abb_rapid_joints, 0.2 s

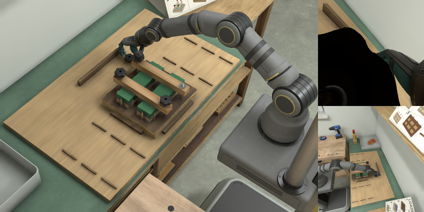R joints 7 61 9 66 -16 18 9, 680 1 42, 0 0 -100, 100 0 0, 48, tips 13 9 104, 18 70 105, 3 70 106. Torso joints 543. Base. Camera -111 1003 1326, 34 -53 -78, -80 -60 6
MoveAbsJ [6.6,60.6,8.9,65.5,-16.0,17.9,9.2], vmax, fine, tool0;
g_MoveTo 47.8;
Set_thumb [12.6,9.2,104.2];
Set_index [17.7,69.5,105.5];
Set_middle [3.3,69.8,105.5];
Set_torso [543.4];
Set_base [0.0,0.0,0.0];

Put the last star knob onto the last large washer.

g_MoveTo 37.1;
Set_thumb [12.6,15.2,104.2];
Set_index [17.7,64.5,105.5];
Set_middle [3.3,64.8,105.5];
Set_base [0.2,0.0,0.0];
